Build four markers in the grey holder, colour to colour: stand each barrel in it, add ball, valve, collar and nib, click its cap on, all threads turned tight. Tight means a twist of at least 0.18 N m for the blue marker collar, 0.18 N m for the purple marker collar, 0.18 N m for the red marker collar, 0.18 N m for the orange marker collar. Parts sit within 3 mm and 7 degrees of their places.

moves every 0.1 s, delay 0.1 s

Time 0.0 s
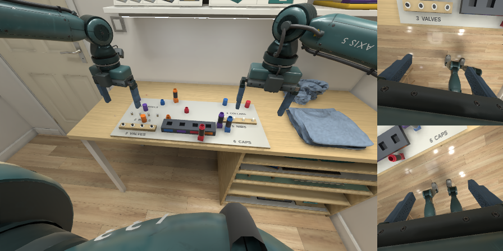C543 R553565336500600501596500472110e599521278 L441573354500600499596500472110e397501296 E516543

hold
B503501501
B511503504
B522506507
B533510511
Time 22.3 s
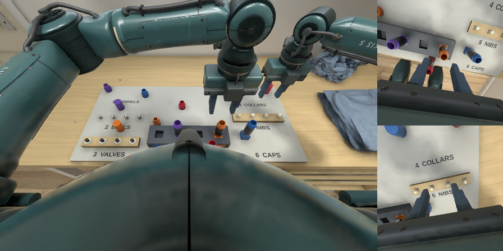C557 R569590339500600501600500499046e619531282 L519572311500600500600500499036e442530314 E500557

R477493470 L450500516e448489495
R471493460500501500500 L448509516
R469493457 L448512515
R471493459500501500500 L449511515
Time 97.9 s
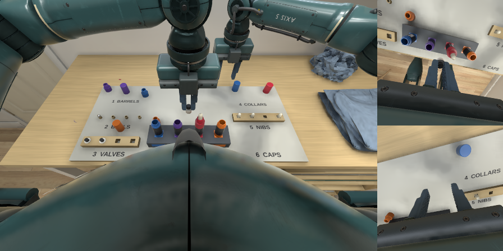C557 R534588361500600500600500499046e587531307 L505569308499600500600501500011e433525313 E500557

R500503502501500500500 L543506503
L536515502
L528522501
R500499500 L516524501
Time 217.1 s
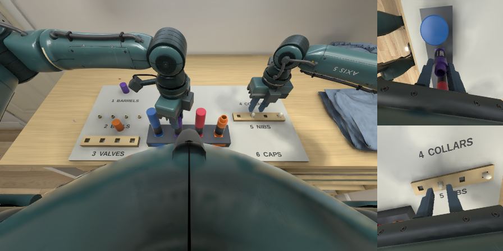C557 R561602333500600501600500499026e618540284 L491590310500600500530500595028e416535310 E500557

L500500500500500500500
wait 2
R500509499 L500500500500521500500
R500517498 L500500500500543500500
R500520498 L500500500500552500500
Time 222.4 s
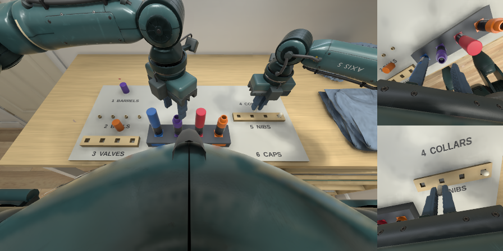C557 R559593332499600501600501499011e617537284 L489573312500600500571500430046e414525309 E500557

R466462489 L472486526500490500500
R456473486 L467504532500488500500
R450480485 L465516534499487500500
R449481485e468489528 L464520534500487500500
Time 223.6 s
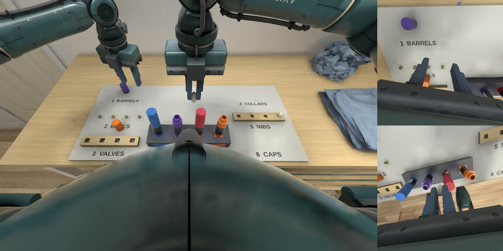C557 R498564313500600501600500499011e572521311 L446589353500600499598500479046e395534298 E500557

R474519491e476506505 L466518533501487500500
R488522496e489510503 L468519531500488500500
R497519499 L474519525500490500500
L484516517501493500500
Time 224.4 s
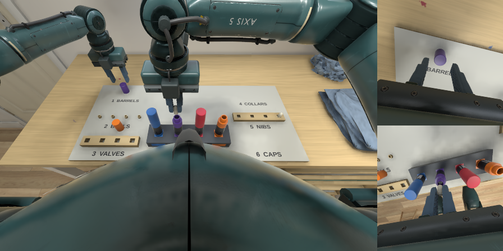C557 R491574310500600501600500499011e566525313 L430600368500600500600500499046e398538300 E500557

hold
R501505500 L500507500
R501511500 L500514500
R501514500 L500520500
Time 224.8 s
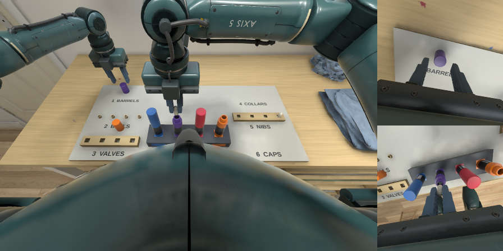C557 R491576310500600500600500499011e566526313 L430603369500600500600500499046e398540300 E500557

R500513500 L500522501
R500512500 L500520500
R500511500 L501514500500500500460
R500511500 L501507500500500500460
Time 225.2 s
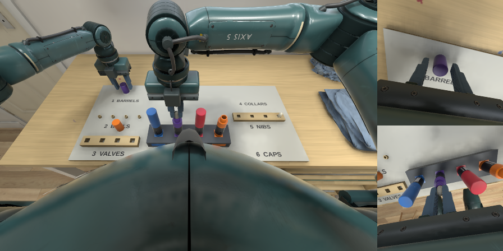C557 R491581311500600501600500499011e566529313 L430611369500600500600500499043e399543301 E500557

R500511500 L500502500500500500460
R500511500 L499500500500500500466
hold
R501504500
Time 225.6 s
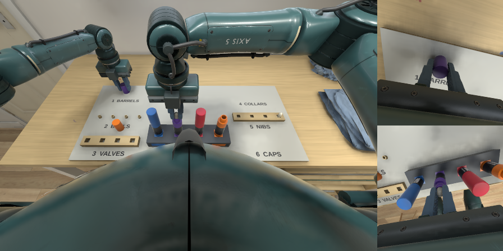C557 R491582311500600501600500499011e566529313 L430611369500600500600500499027e399544301 E500557

R501500500
R500496500
R500492500
R500493500
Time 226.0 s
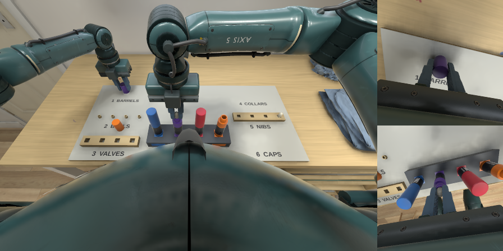C557 R491580310500600501600500499011e566528313 L430611368500600500600500499027e399543300 E500557

hold
hold
R500505500
R500509500500500500515
R500507500
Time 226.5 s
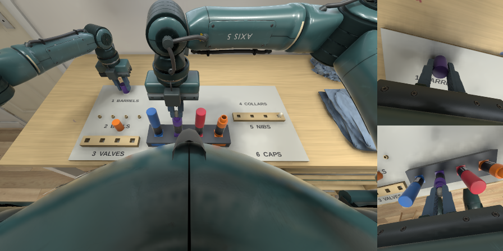C557 R491581310500600501600500499011e566529313 L430611369500600500600500499027e399544300 E500557

hold
hold
L500499501
R500500500 L501490500
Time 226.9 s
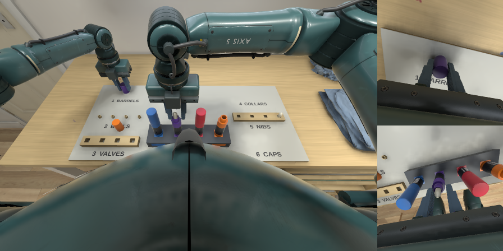C557 R491582310500600501600500499026e566529313 L430611369500600500600500499027e399544301 E500557

R500498500 L502478499
R500489500 L507465493
R502479501 L515459486
R511470503 L525462476
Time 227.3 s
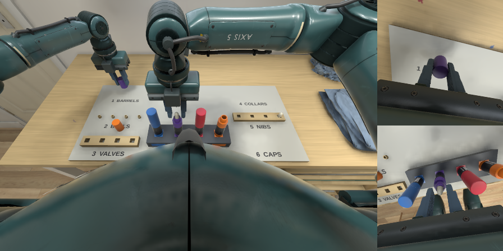C557 R492577310500600501600500499026e567527313 L433598366500600501600500499027e397538299 E500557

R523469505 L533472469e493484496
R537482509500501500500 L536478465e496487498
R546499511 L538480464
R550509512500501500500 L538481464
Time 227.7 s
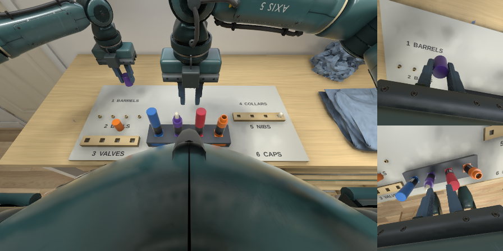C557 R506569314499600501600501498026e580524309 L448587351500600501600500499027e394533298 E500557

R550511512500502500500 L538481464
R550513512e546507478 L539481463
R550513512500501499500 L539481464
R551513511500501499500 L538481464
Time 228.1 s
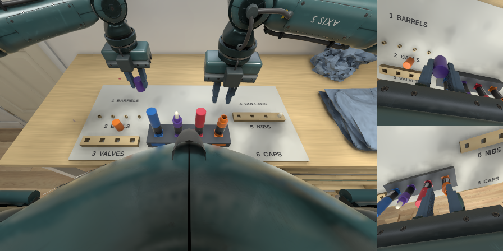C557 R527574319499600501600501496026e600528300 L464579336500600501600500499027e398530300 E500557

R551513511 L538482463
R550512512500502500500 L538481464
R550512512 L537481464
R550513512 L536483465e528484512
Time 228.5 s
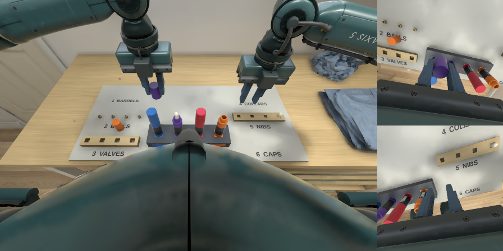C557 R549580324499600501600501494026e615532287 L480571320500600501600500499027e407525305 E500557

R550513512500501499500 L534488467
R550512512500502499500 L524500477
R549512512 L513509488
R547515511500501500500 L505509495
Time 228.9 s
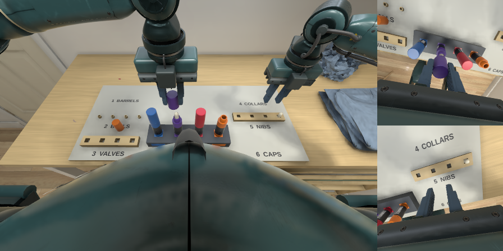C557 R571585329500600501600500492026e624534275 L491569310500600500600500499027e416522309 E500557

R544519510500501500500
R534525508
R522530506500501499500
R511528503e501503498
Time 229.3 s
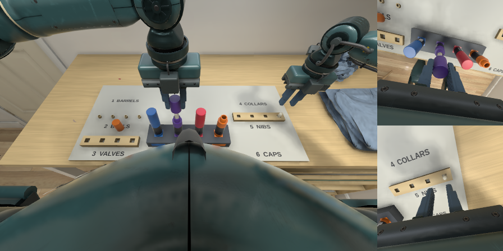C557 R586596333500600500600500491026e627537269 L491570309500600500600500499027e416523309 E500557

R505522500
R501511500
hold
hold
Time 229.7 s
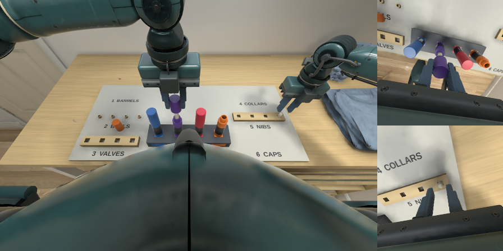C557 R587602333500600500600500491026e627538269 L491570309500600500600500499027e416523309 E500557

hold
hold
R501509500 L500507500
R501517499 L500514501
R501520499 L500519501
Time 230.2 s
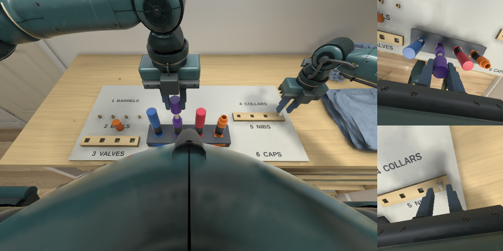C557 R587605332500600500600500491026e626539270 L491573309500600500600500499027e416524309 E500557

R500516500500500501474 L500520500
R500509500 L500519499
R500503500 L500516500
L500514500
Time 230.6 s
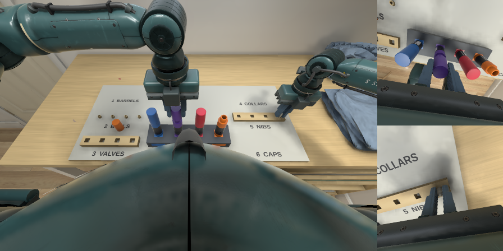C557 R587609333499600500600501491011e626540270 L491581310500600500600500499027e416529309 E500557

L500512500
L500510500
L499512500
R500501500 L499512500
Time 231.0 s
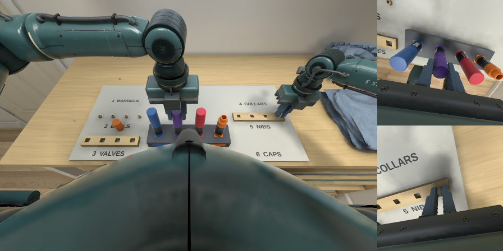C557 R587609333499600501600501491011e626540270 L491584310500600501600500500027e416530310 E500557

hold
L500502499
L500497500
L500493500
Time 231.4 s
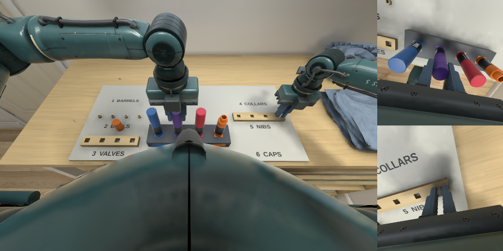C557 R587609332499600500600501491011e626540270 L491584310500600501600500499027e416531309 E500557

L500490500
L500493499
hold
L500499500499500500500
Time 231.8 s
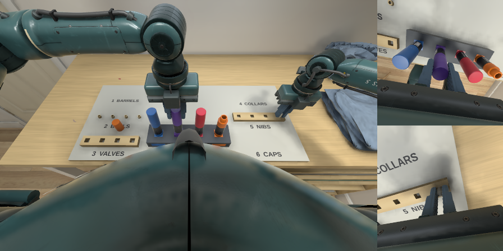C557 R587609332499600500600501491011e626540270 L491582309500600501600500499027e416529309 E500557

hold
hold
L501506499
R500499500 L501511499500500500519
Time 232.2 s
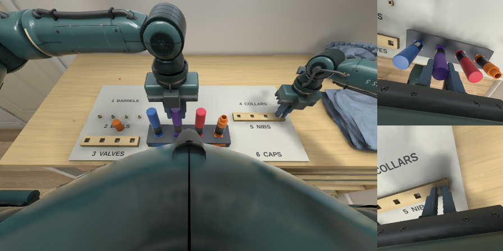C557 R587609332499600500600501491011e626540270 L491582310500600500600500500027e416530309 E500557

R500490500 L500508499
R497480499
R485471495 L500499500
R472468491500499499500 L500497501
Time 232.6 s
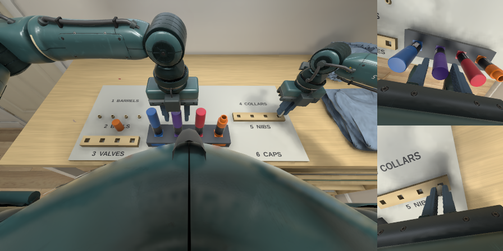C557 R585602331499600501600501491011e627538269 L491584309500600500600500499046e416531310 E500557

R461469487500498499500 L500489501
R455472484500498500500 L499479500
R452475482500498501500 L498465500e499479498
R451477483500498501500 L494458501e496475496
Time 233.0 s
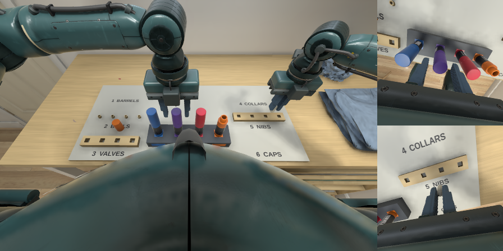C557 R566590325500600501600500494011e623536276 L491575310500600500600500499046e415526309 E500557

R451478483500498500500 L482464503
R450478483499498500500e478490531 L468478506
R450478483499498500500e475489531 L457496508
R452479483500498500500e473489530 L452510508
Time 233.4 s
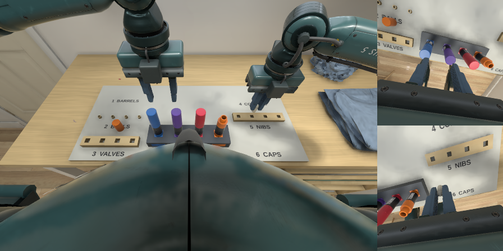C557 R545580318500600501600500497011e614532288 L479566312500600500600500499046e404522304 E500557

R455481484500498501500e470490528 L450517508
R459484485e469489525 L451518509
R468491488500499500500 L451517509
R478497492500499500500 L451517509
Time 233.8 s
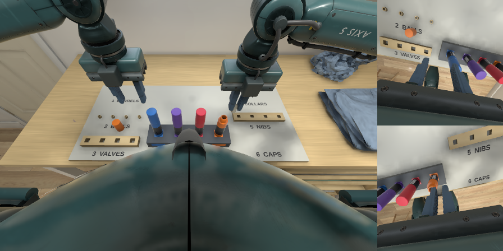C557 R528573311500600501600500499011e602527299 L458573316501600500600499499046e387528291 E500557

R489500496 L451517509
L454520508
L465528506
L478535505
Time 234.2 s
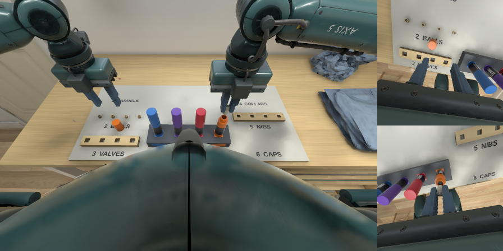C557 R525573310500600501600500499011e599527301 L439582319501600500600499499046e376533277 E500557

L488538503e496510492
L494536501501500501500e498507496
L498530500
L500522500
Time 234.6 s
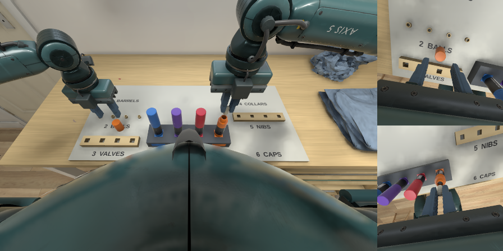C557 R525573310500600501600500499011e599527301 L435597320500600500600500499046e375537275 E500557

L500511501
L500504500
hold
hold
R500506500 L501506500
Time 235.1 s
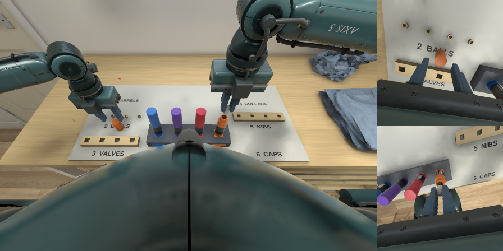C557 R525573310500600501600500499011e599527301 L435600320500600500600500499046e375538275 E500557

R500512500 L501513500
R500514500 L501520500
R500513500 L500522500
R500512500 L500519500
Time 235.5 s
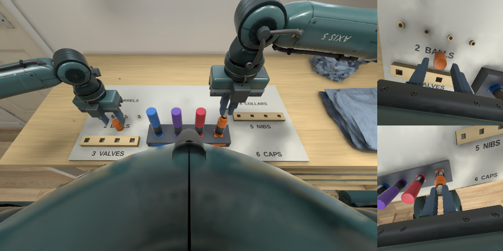C557 R525578310500600501600500499011e599530301 L436606320500600500600500499046e375541275 E500557

R500512500 L500513500500500500460
R500513500 L501506501500500500460
R500513500 L500502500500500500460
R501511500 L500500500500500500463
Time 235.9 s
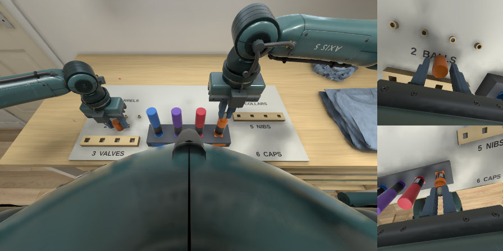C557 R525581311500600501600500499012e600532301 L436611320500600500600500499033e376542276 E500557

R501508500
R500505500
R500500500
R500496500 L500500501
